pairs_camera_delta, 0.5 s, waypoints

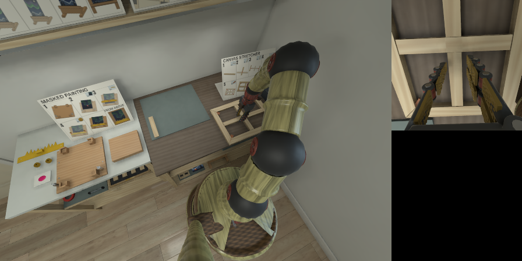R 313 -98 1029, -1 48 88, 38 81 -44, 40. Base. Camera 912, 0 -47 -88

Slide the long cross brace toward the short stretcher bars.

position x=-3 y=+0 z=+5 rotation rx=+0.4 ry=+0.0 rz=+0.0 | base forward=+0 left=+0 turn_left=+0.0
